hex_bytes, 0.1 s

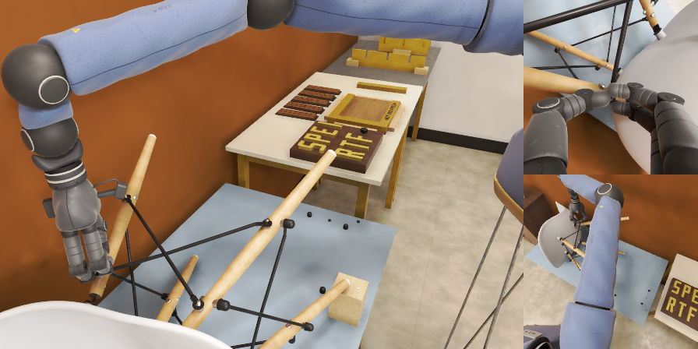R -294 531 558, 12 99 -8, 22 -10 -97, 0, tips 0 -12 159, 15 4 157, -15 13 161. Base. Camera 889, 0 51 86, 100 0 0

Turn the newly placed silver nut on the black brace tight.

7FA8198027CB7CAA21FFF800800800800800800800800800800800800
